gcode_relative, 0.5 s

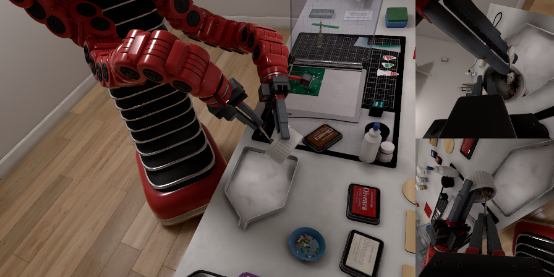R 598 217 132, 4 51 -86, -11 -85 -51, 7. L 667 253 129, 89 -34 -31, -38 -16 -91, 9. Camera 1073 23 646, -68 10 -72, 34 92 -19

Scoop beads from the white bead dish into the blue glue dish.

T1 G91 G1 X-5.1 Y-6.4 Z-8.3 A-12.5 B-12.0 C12.5 S0.3
T2 G91 G1 X0.0 Y-0.1 Z0.0 A0.0 B0.0 C0.0 S0.0
